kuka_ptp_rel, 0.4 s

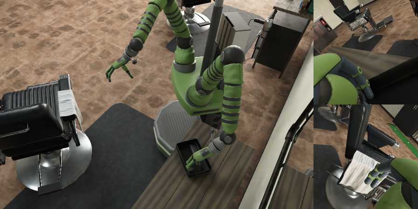R joints -41 29 2 103 -59 47 78, 550 73 977, 0 0 -100, 100 0 0, 118, tips 15 -28 141, 23 110 144, 6 110 144. L joints -36 -2 -119 123 67 41 -126, 232 672 852, 14 3 -99, -96 -23 -14, 32, tips 15 -17 147, 23 -64 144, 6 -64 144. Torso joints 343. Camera 567 1235 2048, -14 -64 -75, -98 19 2

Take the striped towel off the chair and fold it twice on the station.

L: PTP_REL {A1 2.88, A2 9.10, A3 -2.30, A4 -1.26, A5 2.03, A6 10.13, A7 2.78}
L: GRIP(32.0)
